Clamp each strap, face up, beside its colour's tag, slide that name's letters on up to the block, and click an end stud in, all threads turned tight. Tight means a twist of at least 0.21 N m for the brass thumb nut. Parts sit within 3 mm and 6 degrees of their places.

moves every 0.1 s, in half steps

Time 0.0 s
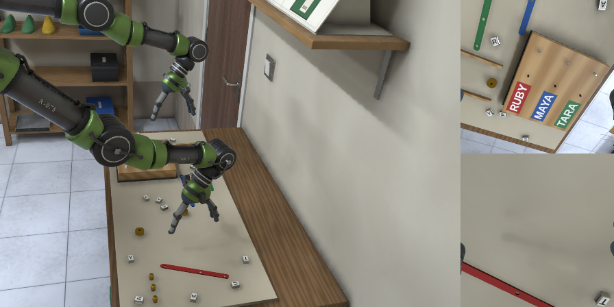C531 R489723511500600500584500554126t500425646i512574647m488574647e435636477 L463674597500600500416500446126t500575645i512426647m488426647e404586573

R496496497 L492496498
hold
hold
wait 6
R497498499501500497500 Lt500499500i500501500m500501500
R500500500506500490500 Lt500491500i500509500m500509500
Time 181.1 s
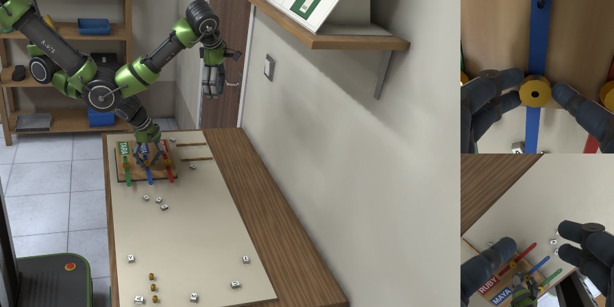C531 R499634558513599489463495407036t500473645i512526646m488526646e418633540 L441724596499600499594501533026t500522645i512479647m488479647e348654628

L498498501502368499500t500503500
L498498501502368499500
L498498501502368499500
L497498502500368500500
L497496502500368500500
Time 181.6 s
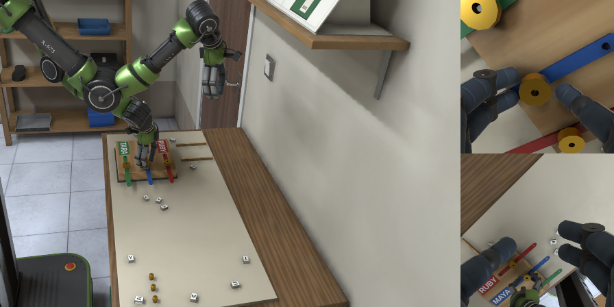C531 R499634558513599489463495407036t500473645i512526646m488526646e418633540 L441725595500600499526501597032t500525645i512476647m488476647e362648619

L497496502501368502500
L497496502501368502500
L496496500501368502500
L496498500501368502500
L496496500501370502500
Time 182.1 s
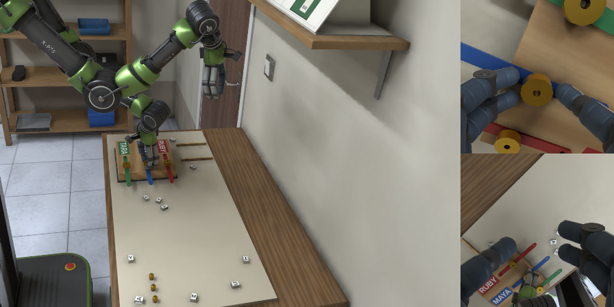C531 R499634558513599489463495407036t500473645i512526646m488526646e418633540 L441724595501600500435501576032t500525645i512476647m488476647e378638615

L497496502501370502500
L497496502500368500500
L497498502498368501500
L497498502498368501500
L497498502498368501500
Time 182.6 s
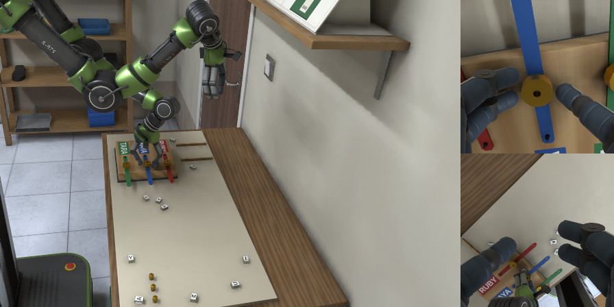C531 R499634558513599489463495407036t500473645i512526646m488526646e418633540 L441724595500600500401500490032t500525645i512476647m488476647e381638621

L496498500500368500500
L497498499500368500500
L498498501498368501500
L498498501497370499500
L497498502497370499500
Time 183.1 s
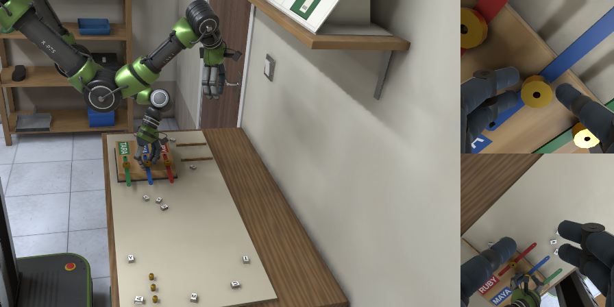C531 R499634558513599489463495407036t500473645i512526646m488526646e418633540 L441724595500600501452500412032t500525645i512476647m488476647e368647629

L497498502499370498500
L497498502500368500500
L498498501500372500500
L499498498499404498500
L499498498498446497500
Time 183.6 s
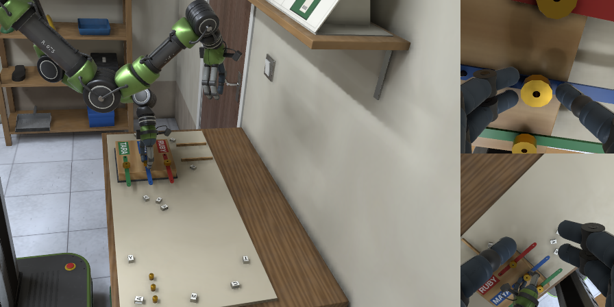C531 R498634558513599489463495407036t500473645i512526646m488526646e418633540 L441724595499600501540501409032t500525645i512476647m488476647e352654632

hold
hold
hold
L497498502500500500500
L497498502
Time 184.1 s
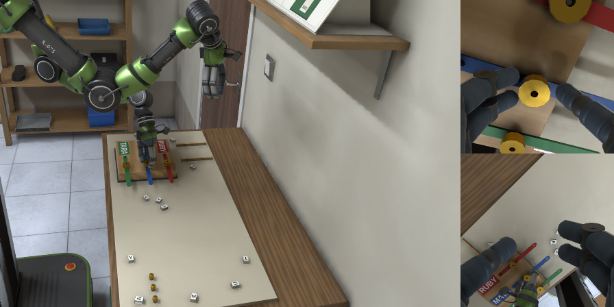C531 R499634558513599489463495407036t500473645i512526646m488526646e418633540 L442724595500600500549500413032t500525645i512476647m488476647e350654633

hold
Lt500493500i500507500m500508500
Li500506500m500506500
Lt500495499i500504499m500505499
Lt500496500i500505500m500502499
Lt500499500i500505500
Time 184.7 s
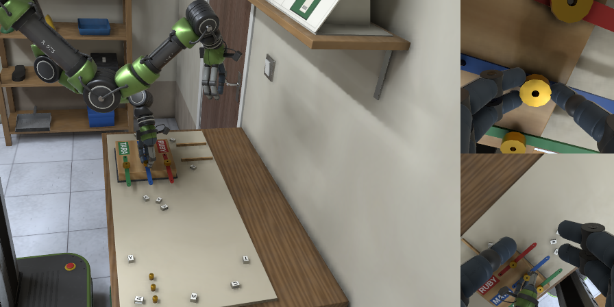C531 R499634558513599489463495407036t500473645i512526646m488526646e418633540 L441724595500600500549500413021t500519645i512482646m488480647e350654633

Lt500501500
Lt500498499i500501499
Lt500492497i500504498m500506498
Lt500487496i500508497m500509497
Lt500486495i500510496m500511496
L498498501500516500500
L497498502500556500500t500488496
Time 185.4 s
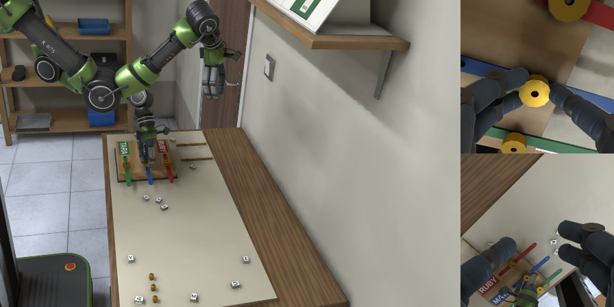C531 R499634558513599489463495407036t500473645i512526646m488526646e418633540 L442724595500600500544500410017t500517645i512484646m488481646e350654633

L497500502500596500500i500509497
L496500500500620500500
L496498500498630501500
L497498502498632501500
L495498503498634501500
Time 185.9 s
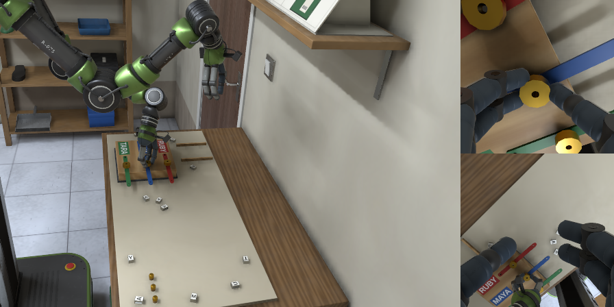C531 R499634558513599489463495407036t500473645i512526646m488526646e418633540 L441724595501600500460500408017t500518645i512485646m488482646e364649630

L495498503500634500500
L495498503501634502500
L496498505501634502500
L496498505501634502500
L497498504501634502500
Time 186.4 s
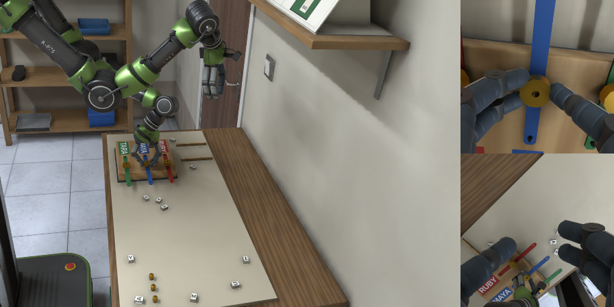C531 R499634558513599489463495407036t500473645i512526646m488526646e418633540 L441724595501600499402501482017t500518645i512485646m488482646e379640623

L497498504503632501500
L498498505503632501500
L498498505502634499500
L498498505502634499500
L498498505502634499500
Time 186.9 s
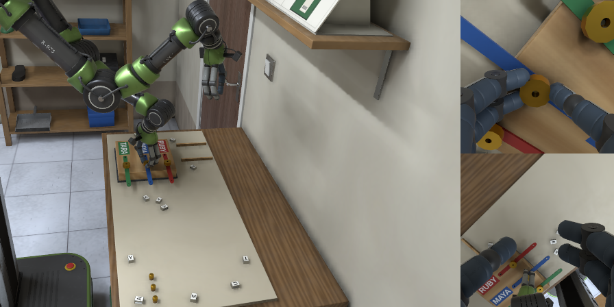C531 R499634558513599489463495407036t500473645i512526646m488526646e418633540 L441724595500600499423501564017t500518645i512485646m488482646e380637616

L500498504502634499500
L500498504502634499500
L502498503502632499500
L502498503501632497500
L501498502501632497500
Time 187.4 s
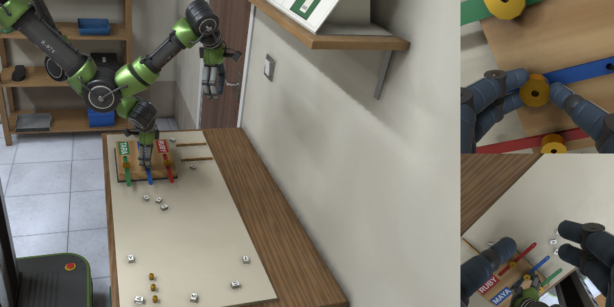C531 R498634558513599489463495407036t500473645i512526646m488526646e418633540 L441724596499600499519501598017t500518645i512484646m488482646e366646618

L501498502501634497500
L501498502501632497500
L500498500499632498500
L500498500499632498500
L500498500499630498500
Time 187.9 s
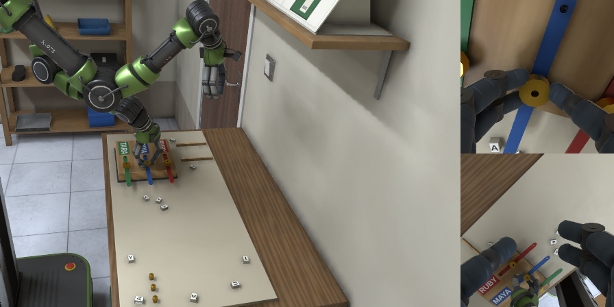C531 R499634558513599489463495407036t500473645i512526646m488526646e418633540 L441724595499600500592501539017t500517645i512484646m488482646e350654626

L500498500499626498500
L500498500498614497500
L500498500500578496500
L500498500500542496500
L498498501
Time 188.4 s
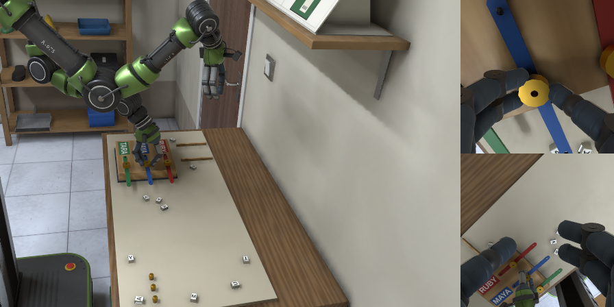C531 R498634558513599489463495407036t500473645i512526646m488526646e418633540 L442724595500600500598500478017t500517645i512484646m488481646e345656631

hold
hold
hold
L498498501500496500500t500494498i500505499m500505499
L498498501500486500500t500501500i500501500m500501500
L497498502501456502500t500502500i500499500m500499500
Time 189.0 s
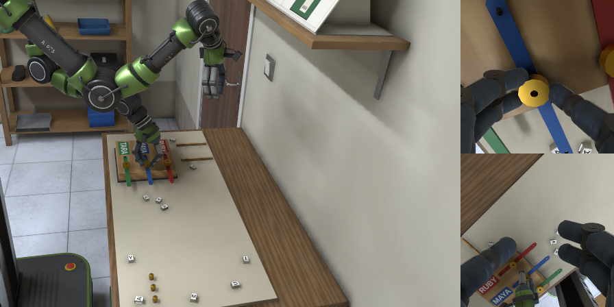C531 R499634558513599489463495407036t500473645i512526646m488526646e418633540 L442724595500600500598500480018t500518645i512484647m488480647e345656631

L497500502501422502500t500503500i500497500m500498500
L497500502500394500500t500503500i500496500m500496500
L498500501500378500500t500505500i500493500m500495500
L498498501501370497500t500505500m500498500
L498496501502368499500t500503500
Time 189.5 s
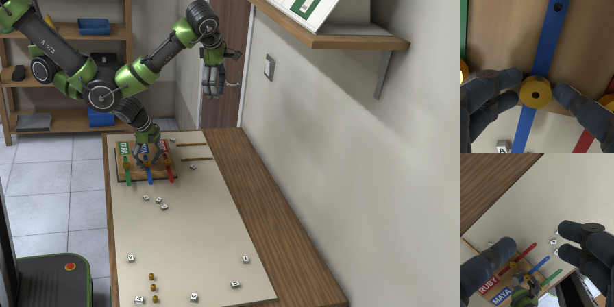C531 R499634558513599489463495407036t500473645i512526646m488526646e418633540 L441725596499600499587501550030t500524645i512478647m488476647e350654626

L498496501502366499500
L498496501502366499500
L497498502500366500500
L496498500500368500500
L497498502501368502500
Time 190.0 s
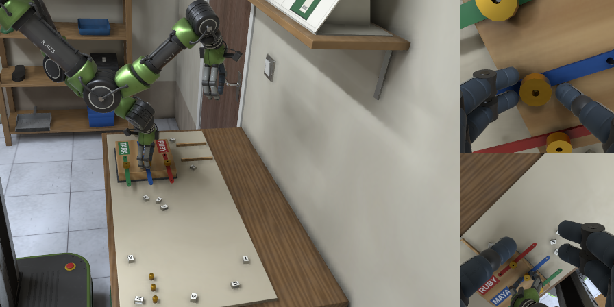C531 R499634558513599489463495407036t500473645i512526646m488526646e418633540 L441725595500600499507501600032t500525645i512476647m488476647e365646618

L497496502501368502500
L497496502501368502500
L497496502501368502500
L496498500501368502500
L497498502500366500500
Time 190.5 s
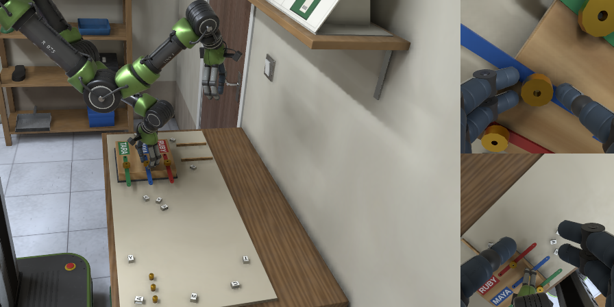C531 R499634558513599489463495407036t500473645i512526646m488526646e418633540 L441725595500600500422500562032t500525645i512476647m488476647e380637616

R497498502 L497498502500366500500
L497496502500368500500
L496496500498368501500
L496498500498368501500
L496498500498366501500
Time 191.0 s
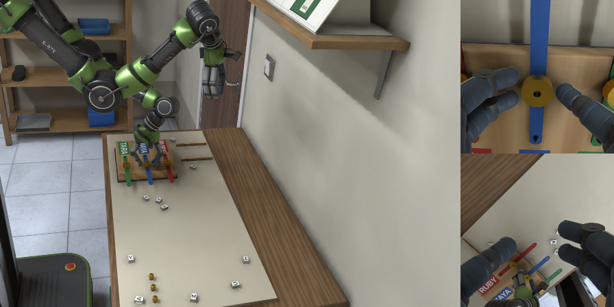C531 R499634558513599489463495407036t500473645i512526646m488526646e418633540 L441725595501600501405501470032t500525645i512476647m488476647e379639623

L498498501498366501500
L498498501498368501500
L498498501498368501500
L497498502500368500500
L497498502499368498500
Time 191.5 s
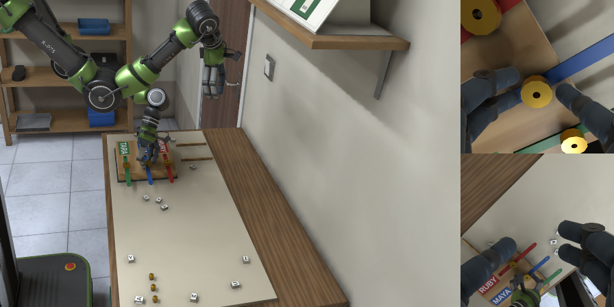C531 R499634558513599489463495407036t500473645i512526646m488526646e418633540 L441725595499600501472500404032t500525645i512476647m488476647e364649630

L497498502499368498500
L498498501499368498500
L499498498499398498500
L499498498499440498500
hold
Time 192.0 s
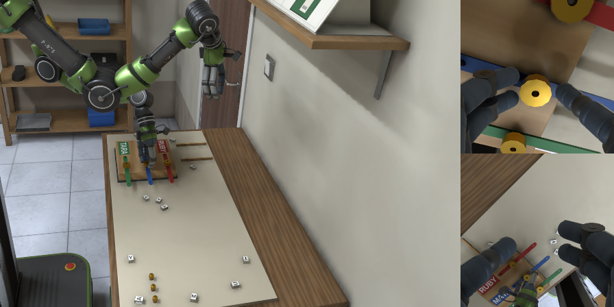C531 R498634558513599489463495407036t500473645i512526646m488526646e418633540 L441724595499600500551500414032t500525645i512476647m488476647e350654632

hold
hold
hold
Lt500494500i500506500m500506500
Lt500490500i500509500m500509500
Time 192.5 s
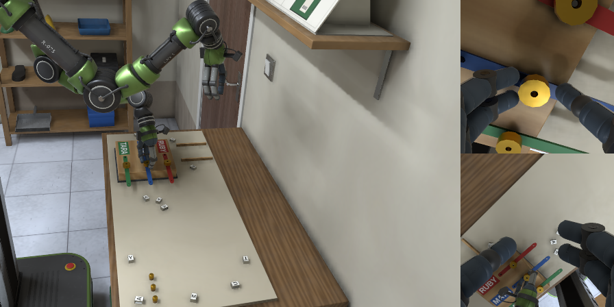C531 R499634558513599489463495407036t500473645i512526646m488526646e418633540 L442724595500600500553500415030t500524645i512477647m488477647e350654633

Lt500492497i500507498m500507498
Lt500485493i500512495m500513495
Lt500481490i500514493m500517492
Lt500485494i500510497m500513495
L498496501499514498500t500484494i500511497m500515495
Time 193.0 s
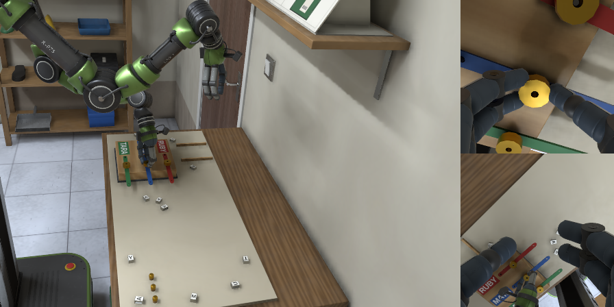C531 R499634558513599489463495407036t500473645i512526646m488526646e418633540 L441725595499600500553500415017t500517643i512484645m488482646e350654632

L497496502500554500500t500485494
L497496502500596500500
L497498502500624500500t500483493i500511496
L496498500498636501500t500481492i500513495m500516494
L497496502498638501500t500478490i500515494m500519493
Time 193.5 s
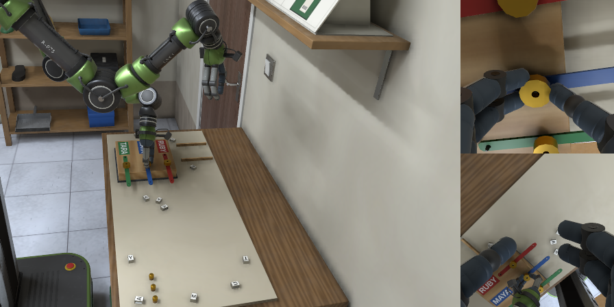C531 R499634558513599489462495407036t500473645i512526646m488526646e418633540 L441725595500600501492501400016t500517644i512485645m488483646e360651631

L497496502498640501500t500477489i500516493m500520492
L495496503498638501500
L495496503498638501500
L496496505499638503500
L496496505501640502500
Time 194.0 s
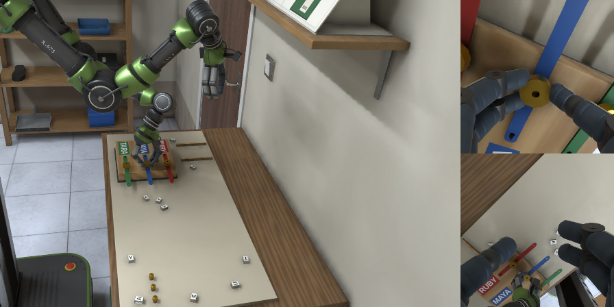C531 R499634558513599489463495407036t500473645i512526646m488526646e418633540 L441725595501600500412501453016t500517644i512485645m488483646e376642625

L497496504501640502500
L497496504501638502500
L497496504503638501500
L497496504503638501500
L498496505502640499500
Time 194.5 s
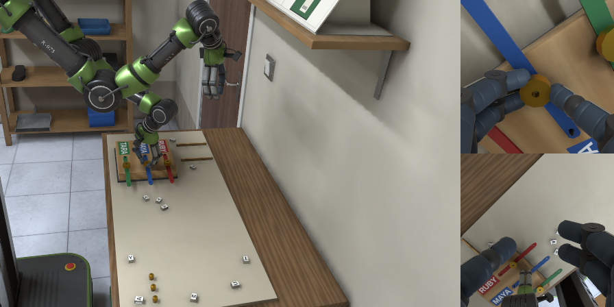C531 R499634558513599489463495407036t500473645i512526646m488526646e418633540 L441725595500600499413501550016t500517644i512485645m488483646e381636617

L498496505502640499500
L500496504502640499500
L500496504503638498500t500480491i500513495m500516493
L499496503502638499500t500484494i500509497m500513495
L499496503502638499500t500482493i500511496m500515494
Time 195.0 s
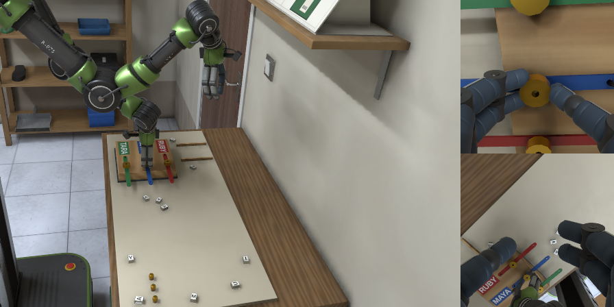C531 R499634558513599489463495407036t500473645i512526646m488526646e418633540 L441725595500600499497501600016t500517644i512485646m488483646e368645617

L501498502502638499500t500484494i500510496m500514495
L499496503501624497500t500483493i500511496
L499496503501584497500t500481492i500513495m500516494
L499496503501542497500t500478490i500516493m500519492
Lt500477489i500517493m500521491
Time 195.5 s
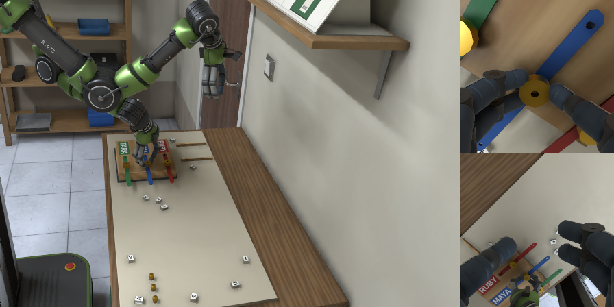C531 R499634558513599489463495407036t500473645i512526646m488526646e418633540 L441725596500600500567500575017t500517644i512484646m488482647e355652623

hold
hold
L498498501500518500500
L498498501500534500500
L500498500500546500500
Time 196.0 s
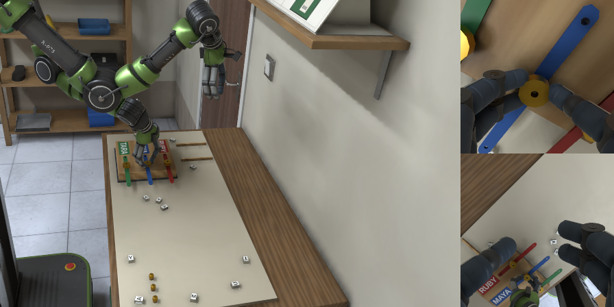C531 R499634558513599489463495407036t500473645i512526646m488526646e418633540 L441725596500600500573500568017t500517644i512484646m488482646e353652624

L500498500500548500500
L500496500499536498500
hold
hold
hold
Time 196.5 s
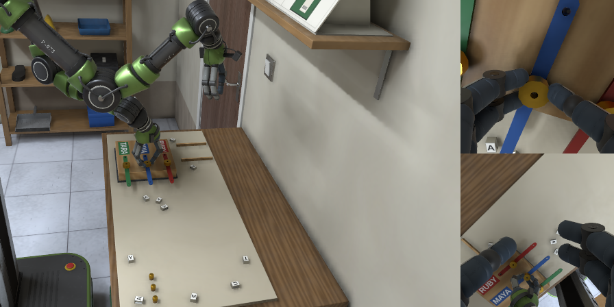C531 R499634558513599489463495407036t500473645i512526646m488526646e418633540 L441725596500600500586500551016t500517644i512484646m488482646e350654626

hold
Lt500489496i500509497m500511496
Lt500501500i500501500m500501500
Lt500502500i500499500m500499500
Lt500503500i500498500m500498500
Lt500503500i500497500m500497500
Lt500505500i500494499m500494499
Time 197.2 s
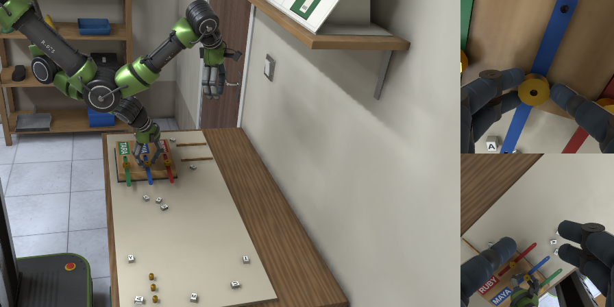C531 R499634558513599489463495407036t500473645i512526646m488526646e418633540 L442724596500600500586500550024t500520644i512480646m488479647e350654626

Lt500505501i500494500
Lt500504501m500497500
hold
Lt500502500
Lt500501500
hold
L497490504500494500500
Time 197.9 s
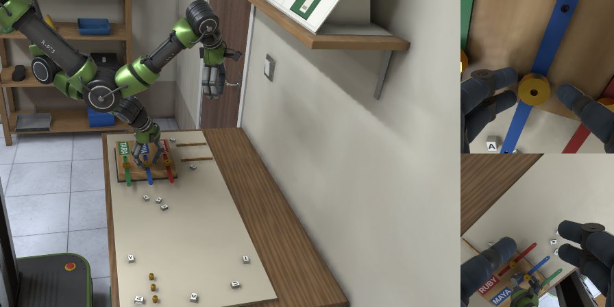C531 R499634558513599489463495407036t500473645i512526646m488526646e418633540 L442724596500600500586500550034t500526645i512475646m488475647e350654626

L499472507500486500500
L504460519500460500500
L512460534497424499500
L517466548496392497500
L519474556496376497500
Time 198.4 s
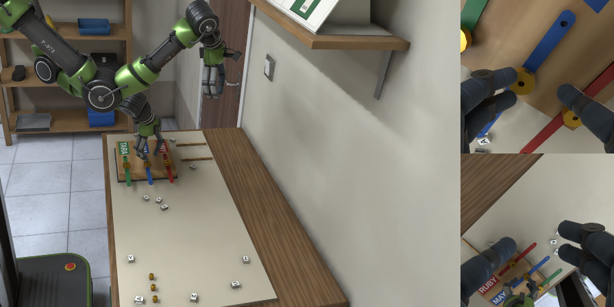C531 R499634558513599489463495407036t500473645i512526646m488526646e418633540 L443718600501600498562501578034t500526645i512475646m488475647e354652625

L522476556498370497500
L522478556497368495500
L519478556493370488500
L517478555487374473500
L514480554483380461500
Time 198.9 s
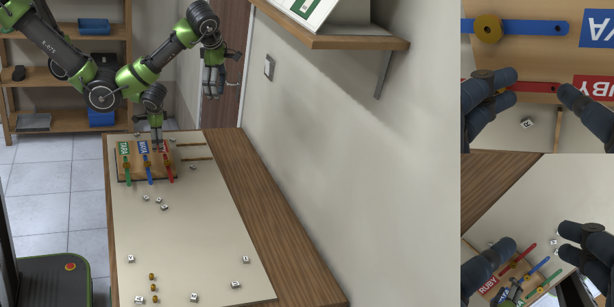C531 R499634558513599489463495407036t500473645i512526646m488526646e418633540 L448714611511599497472506596034t500526645i512475646m488475647e366648625

L511482553476382454500
L512480555473382456500
L515480556469378465500
L519480556467376477500
L522480556465374490500
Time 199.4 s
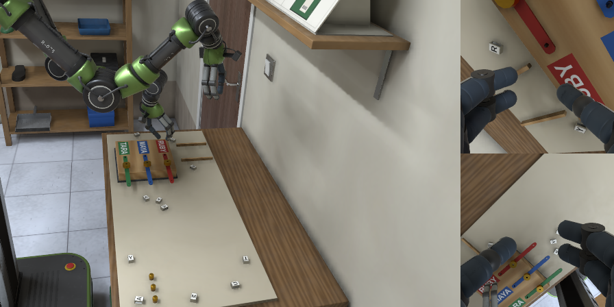C531 R498634558513599489463495407036t500473645i512526646m488526646e418633540 L453710623540592502415536537034t500526645i512475646m488475647e360651632

L524478555463374500500
L522478556463374503500
L522476556466374510500
L522478556470376519500
L524478551474382535500
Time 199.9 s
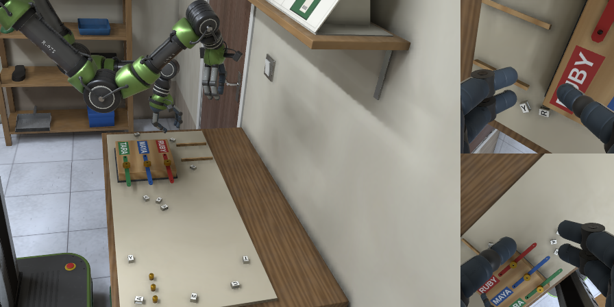C531 R499634558513599489463495407036t500473645i512526646m488526646e418633540 L458706635529595513422531446034t500526645i512475646m488475647e368647639

L524480546482394549500
L523480545485398552500
L522480547490394544500
L519480551494384531500
L518478554497376520500
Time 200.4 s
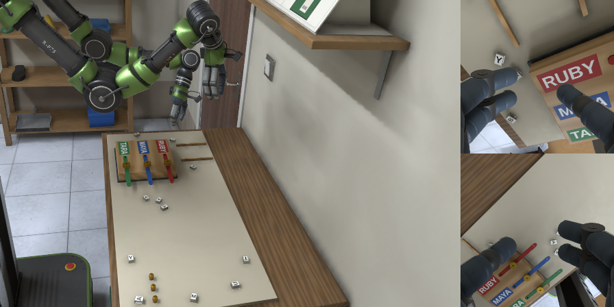C531 R499634558513599489463495407036t500473645i512526646m488526646e418633540 L463702645488599509481506402034t500526645i512475646m488475647e387635647

L518478557499370510500
L519478558501368506500
L519478558500370504500
L520478557497372504500
L518480549497386504500
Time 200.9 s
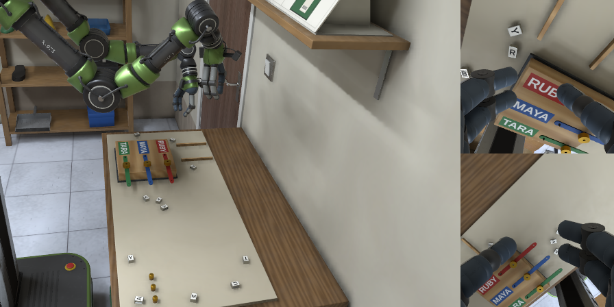C531 R498634558513599489463495407036t500473645i512526646m488526646e418633540 L467698657481598491569507428034t500526645i512475646m488475647e381638653

L512486539497408502500
L507490526498440501500
L502494512500468500500
hold
hold
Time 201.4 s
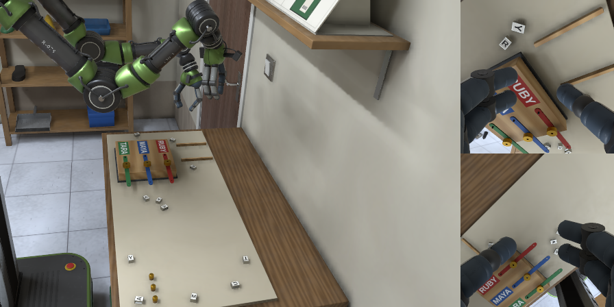C531 R499634558513599489463495407036t500473645i512526646m488526646e418633540 L470696662485597482593507465034t500526645i512475646m488475647e378641654

hold
hold
B500497500
B500488500
L496498497 B500475500
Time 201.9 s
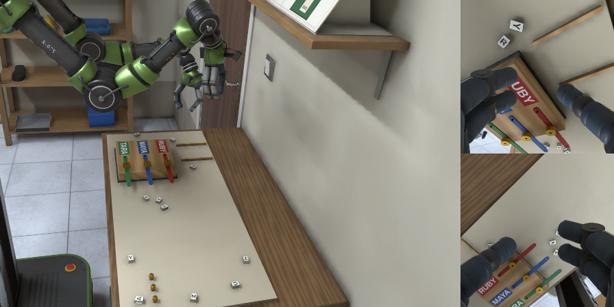C531 R499634557513598489463494407036t500473645i512526646m488526646e418633538 L470696660486597482593507465034t500526645i512475646m488475647e378641652

B500462500
B500452500
B500445500
B500441501
B500441501
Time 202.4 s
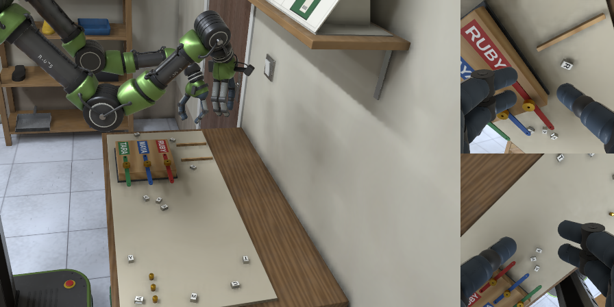C531 R507634528513599490463495407036t500473645i512526646m488526646e425633514 L478696632485597483593508465034t500526645i512475646m488475647e384641628

B500446500
B500453500
B500462500
B500474500
B500487500
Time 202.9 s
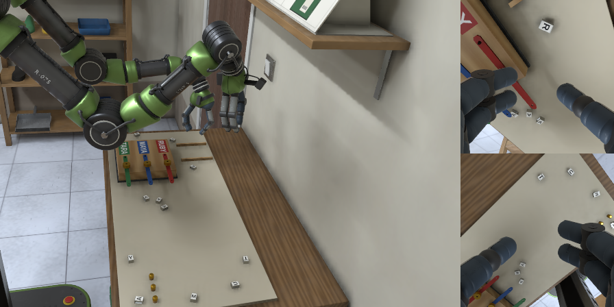C531 R512634508513599490463495407036t500473645i512526646m488526646e431633492 L483696612485597483593508465034t500526645i512475646m488475647e390641606

hold
hold
hold
hold
hold
